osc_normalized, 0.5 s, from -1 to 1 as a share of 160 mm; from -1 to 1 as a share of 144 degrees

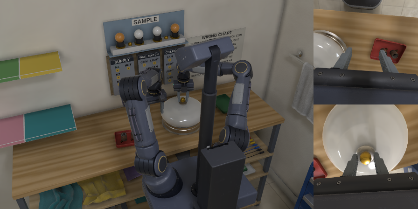R 515 -147 1026, 0 0 -100, -28 -96 0, 36. L 387 66 1081, 0 0 -100, 0 100 0, 62. Base. Camera -819 460 2042, 77 -26 -58, -34 -94 -3

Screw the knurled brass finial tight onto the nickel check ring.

[0.001, 0.000, -0.004, -0.001, -0.001, 0.082, 0.59, 0.000, 0.000, 0.000, 0.000, 0.000, 0.000, -0.12, 0.000, 0.000, 0.000]
